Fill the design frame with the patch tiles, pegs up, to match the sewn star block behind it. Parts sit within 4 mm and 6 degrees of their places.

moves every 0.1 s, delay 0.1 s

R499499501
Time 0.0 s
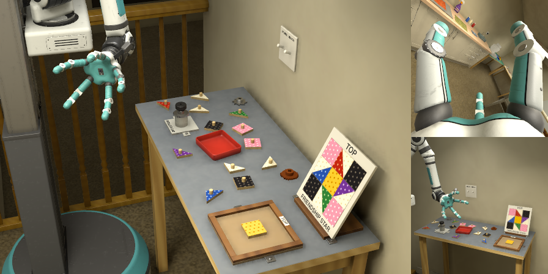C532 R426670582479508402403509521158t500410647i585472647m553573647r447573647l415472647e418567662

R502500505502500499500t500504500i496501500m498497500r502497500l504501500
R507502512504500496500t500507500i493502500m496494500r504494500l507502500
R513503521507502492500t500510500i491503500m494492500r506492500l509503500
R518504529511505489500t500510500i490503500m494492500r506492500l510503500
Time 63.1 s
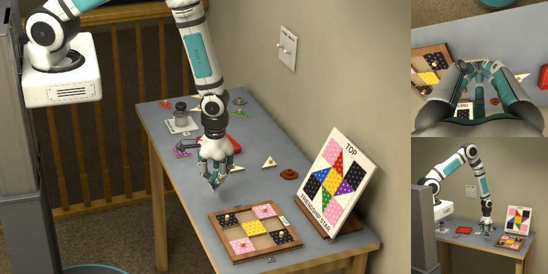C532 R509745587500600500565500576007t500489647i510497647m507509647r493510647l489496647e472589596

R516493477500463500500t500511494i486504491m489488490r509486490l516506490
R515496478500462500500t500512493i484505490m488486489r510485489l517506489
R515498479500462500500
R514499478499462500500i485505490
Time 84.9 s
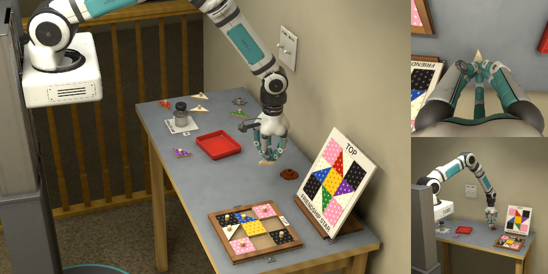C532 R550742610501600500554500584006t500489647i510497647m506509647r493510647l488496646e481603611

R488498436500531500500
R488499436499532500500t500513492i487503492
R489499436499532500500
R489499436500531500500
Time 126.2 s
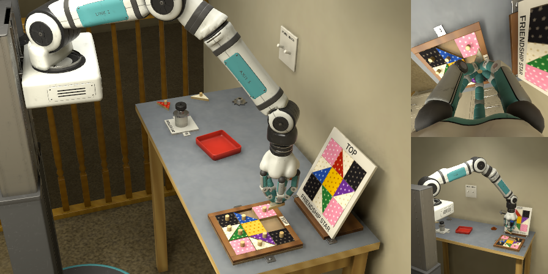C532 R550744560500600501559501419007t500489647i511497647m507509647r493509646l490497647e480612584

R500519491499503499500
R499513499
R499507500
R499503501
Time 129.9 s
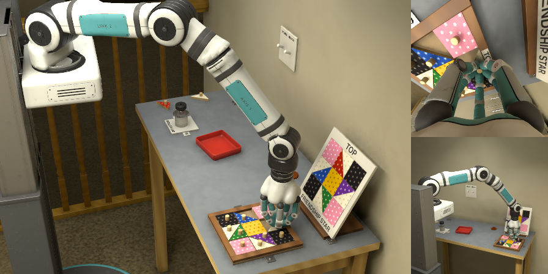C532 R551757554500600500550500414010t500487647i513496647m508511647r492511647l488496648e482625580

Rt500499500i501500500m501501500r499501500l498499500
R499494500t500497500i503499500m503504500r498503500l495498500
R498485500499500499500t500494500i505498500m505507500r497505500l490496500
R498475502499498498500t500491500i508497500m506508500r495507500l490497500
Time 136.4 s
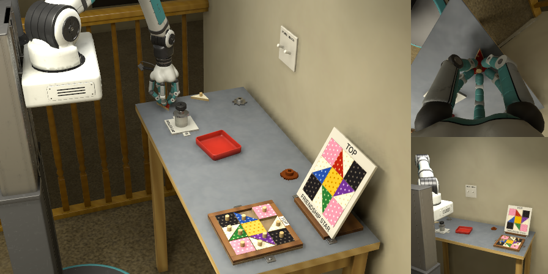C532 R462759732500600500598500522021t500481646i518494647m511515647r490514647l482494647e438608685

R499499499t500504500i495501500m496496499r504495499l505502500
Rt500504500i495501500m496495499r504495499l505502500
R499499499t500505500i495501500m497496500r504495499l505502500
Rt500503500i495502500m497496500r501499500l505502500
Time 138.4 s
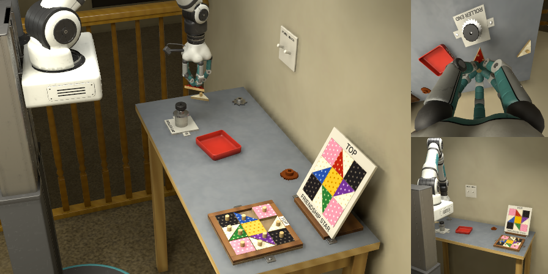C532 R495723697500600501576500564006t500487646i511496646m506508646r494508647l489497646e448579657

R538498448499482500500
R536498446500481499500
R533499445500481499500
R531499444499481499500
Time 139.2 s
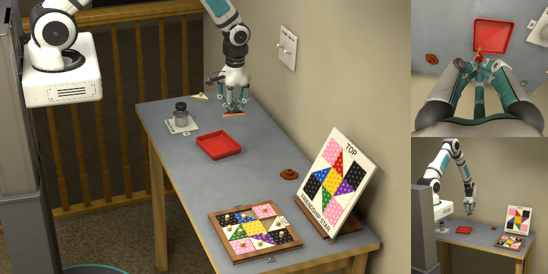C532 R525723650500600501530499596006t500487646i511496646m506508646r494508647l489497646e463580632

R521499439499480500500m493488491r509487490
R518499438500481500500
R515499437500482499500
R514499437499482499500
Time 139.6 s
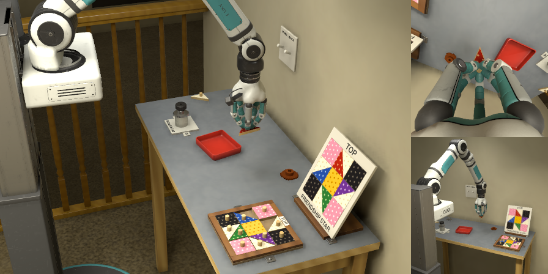C532 R534723623500600501502499600006t500487646i511496646m506508646r494508646l489497646e468582619

R512501437499482500500
R511502437499483500500
R509505436500484499500
R507508437500484499500
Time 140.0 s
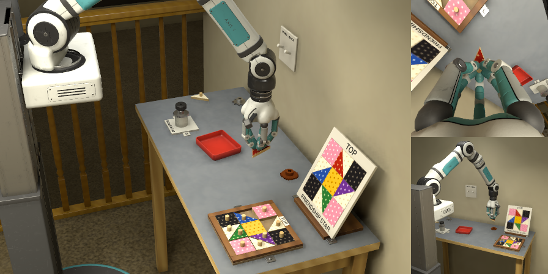C532 R540724596500600500475500597006t500487646i511496646m506508646r494508646l489497646e471585605

R506514438499485500500i485504491l515503491
R506520441499486500500
R505529448499487500500
R503535457499489499500
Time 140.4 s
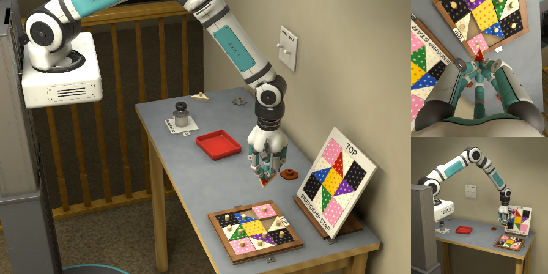C532 R543731569500600501455499589006t500487646i511496646m506508646r494508646l489496646e474594591

R501537471499491499500
R500535484500493499500
R500529493500495499500
R500522498499497500500
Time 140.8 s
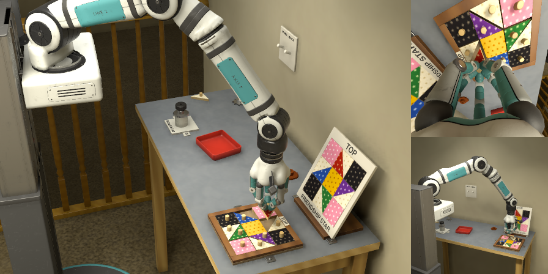C532 R544747558500600501444499583006t500487646i511496646m506508646r494508646l489496646e478609582

R499514501
R499508501
R499503501500500499500
hold
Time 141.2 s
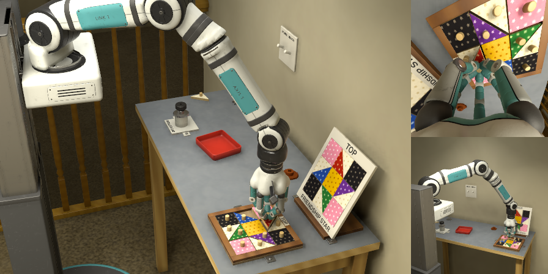C532 R544753557499600500442500582006t500487646i511496646m506508646r494508646l489496646e480615582

hold
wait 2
R498499501
R498499502
Ri485503491m493489492r508487491
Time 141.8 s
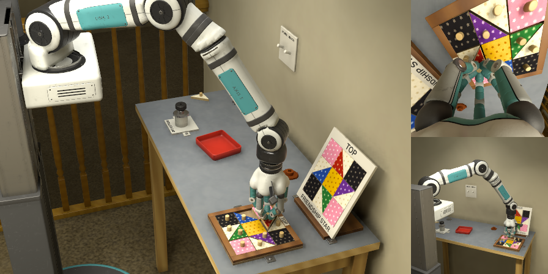C532 R544753558500600500442500582006t500487646i511496646m506508646r494508646l489496646e480615581

hold
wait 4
R498500500
R498501500500501500500
R498504500
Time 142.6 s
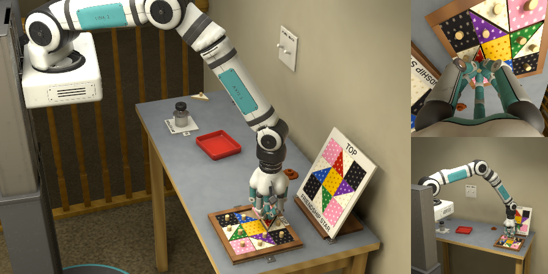C532 R544753558500600500442500582006t500487646i511496646m506508646r494508646l489496647e480615582

R499505500
R499505500
R499504500
R499504500l516503490
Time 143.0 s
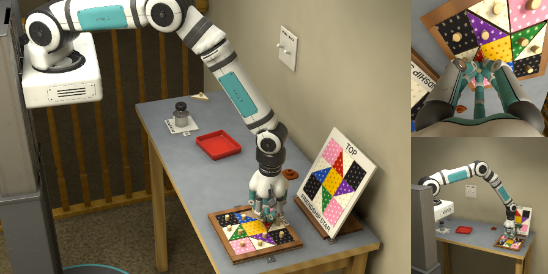C532 R544756558500600500443500582006t500487646i511496646m506508646r494508646l489496647e480616581

R499502500
R499500501
hold
hold
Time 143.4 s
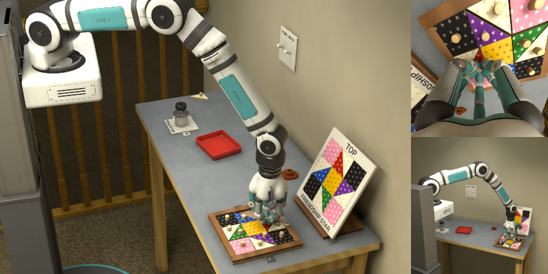C532 R544757558500600500443500582006t500487646i511496646m506508646r494508646l489496647e481618581

hold
R499500500t500506498i492502496m497494497r504493496l508502496
R499501500t500501500i499500500m500499500r501500500l501500500
Rt500499500i501500500m500501500r500501500l499500500
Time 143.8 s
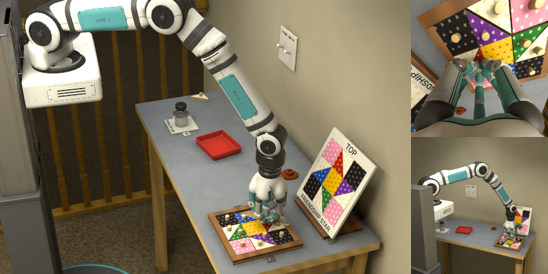C532 R544757558500600500443500582006t500487646i511496646m506508646r494508646l489496647e481618581

Rm500500499r500500499
Rt500499499i501500499m500500499r499500499l499499499
Rt500499499m501501499r499501499
Rt500497500i503499500m502502500r498502500l497498500
R499499500t500498500i502499500m501501500r499501500l498499500
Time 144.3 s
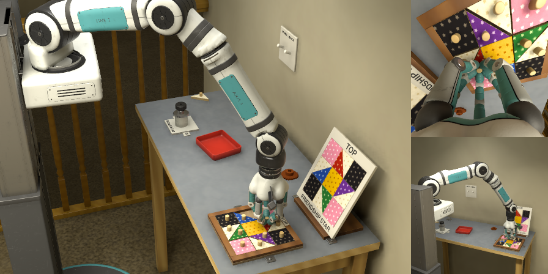C532 R544757558500600500443500582010t500485646i513495646m507510646r493510646l488496646e481618581

R499492500t500494500i505498500m503504500r497504500l494498500
R499483501500501499500t500490500i508497500m505507500r494508500l491497500
R498474505499504498500t500491500i509497500m506509500r493510500l490497500
R498470510499506496500t500495501m505507501
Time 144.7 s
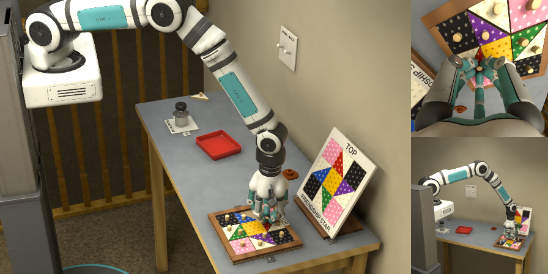C532 R544754558501600500443500582020t500479646i518494646m510513646r491513646l483494646e480615581

R498469521498508494500r497504501
R497472532498509492500
R497478541499510490500
R497484546500511489500
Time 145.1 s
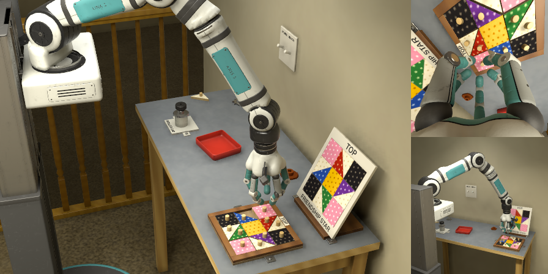C532 R543742566509600497453507588035t500474647i524492646m515520646r485520647l476492646e476600587

R496489551501509487500
R495493555501505485500
R494496558501499484500
R494499560501495483500
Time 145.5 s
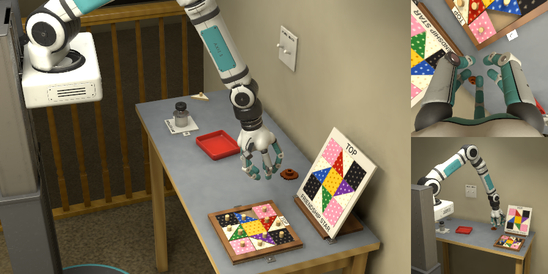C532 R543737588528596495467514593035t500474647i524492646m515520647r485520647l475491646e473590599

R493500561503497482500
R493500565508502482500
R491500565515509483500
R489500565521513485500
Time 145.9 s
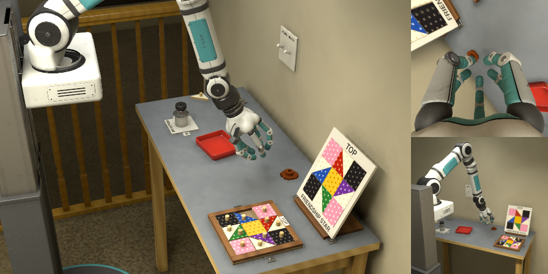C532 R541737615552586500470518594035t500474647i524492646m515520647r485520647l475491646e472587613

R488500565525515489500
R487500564527515493500
R486500563528514499500
R485500563527513504500
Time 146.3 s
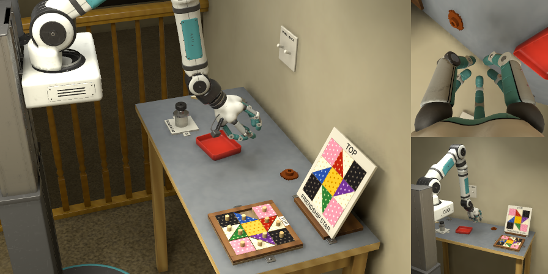C532 R537737640566574513489493599035t500474647i524492646m515520647r485520647l475491646e473591629

R484499563525514510500
R483498563522514515500
R481498562519515520500
R480498561515515523500
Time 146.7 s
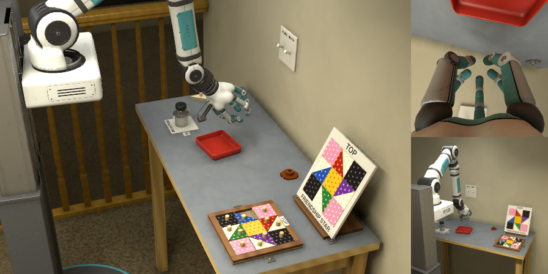C532 R529737672562574527517454587035t500474647i524492646m515520647r485520647l475492646e468591644

R479498559509512523500
R479498557503508521500
R480498550498502517500
R482498544495497513500
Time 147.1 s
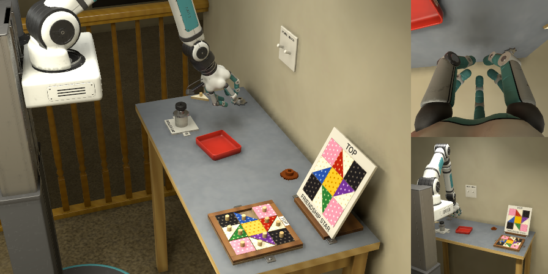C532 R519737698541587529548453574035t500474647i524492646m515520647r485520647l475492646e460590655

R483498541493496512500
R480498544493498512500
R479499545493502512500
R480500542494507512500
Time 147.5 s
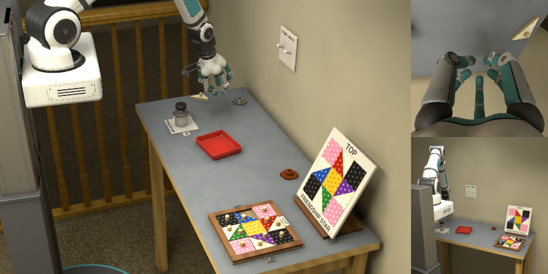C532 R512737715525594522552468579035t500474647i524492646m515520647r485520647l475492646e455593664

R481502538495509511500
R482504535495510509500
R484507533495509507500
R485510530495508506500
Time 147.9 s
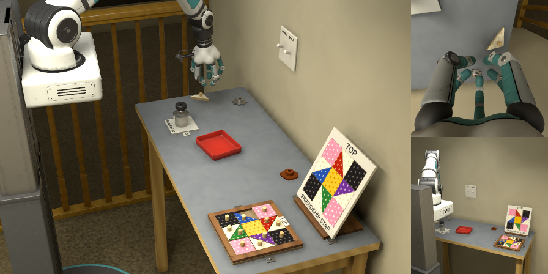C532 R503738735509599510566487574035t500474647i524492646m515520647r485520647l475492646e452602674

R487513526496508505500
R489516520497507504500
R492517513498505502500
R496517506499503501500
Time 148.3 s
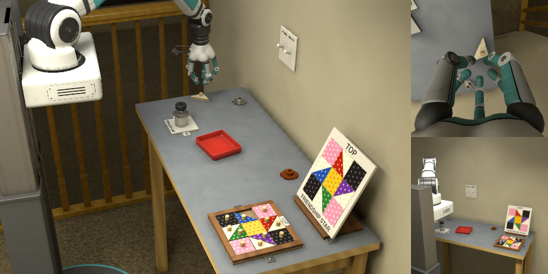C532 R497744747502600502575497567035t500474647i524492646m515520647r485520647l475492646e450616681

R498514502499502501500
R499510500
R499505499
R499501499
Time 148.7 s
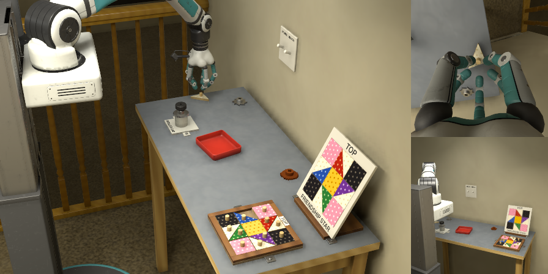C532 R496751749500600500577500564035t500474647i524492646m515520647r485520647l475492646e450624683

hold
hold
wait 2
R500498497
hold
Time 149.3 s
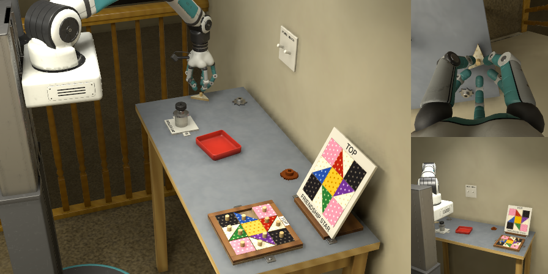C532 R496752749500600500577500564035t500474647i524492646m515520647r485520647l475492646e450624683

hold
hold
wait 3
R499506498t500505500i498501501m498497500r502497500l502501501
R499514498t500506500i496502501m497496500r503496500l504502501
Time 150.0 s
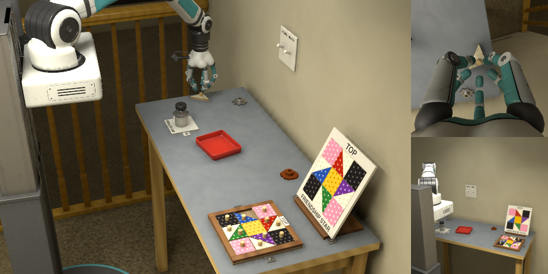C532 R496752748500600500577500564035t500474647i524492646m515520647r485520647l475492646e450624683

R499516498t500506500i496502500m497496500r503495500l504502500
R499513498t500506500i494502500m497496500r503495500l506502500
R499508498t500506500i494502500m497496500r503495500l506502500
R499503499t500506500i495502500m497496500r504495500l505502500
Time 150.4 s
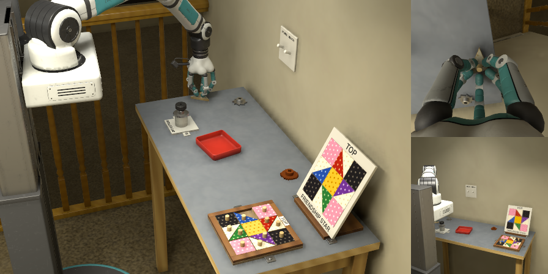C532 R496758748500600500577500564022t500482647i520494647m512516647r489515647l480494647e451629684

R499500499t500506499i494502499m497496499r504495499l506502499
Rt500506499i494502499m497496499r504495499l506502499
Rt500506500i494502500m497496500r504495500l506502500
Rt500500499i495501500r500499500l505501500
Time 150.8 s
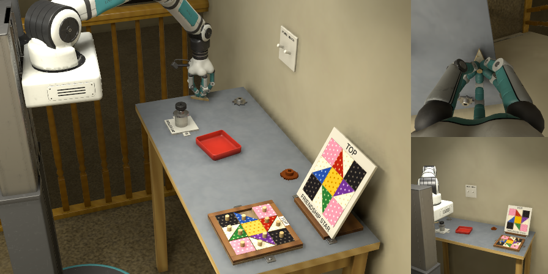C532 R496759748500600500577500564010t500488647i513496647m508511646r492511647l487496647e451630684

Rt500499499i494502500m500501500r500500499l505502500
Rt500505498i496501498m498497498r504495497l504501498
Rt500510496i491503494m495493495r507490494l509503494
Rt500513494i486505490m491487492r511485491l515505490
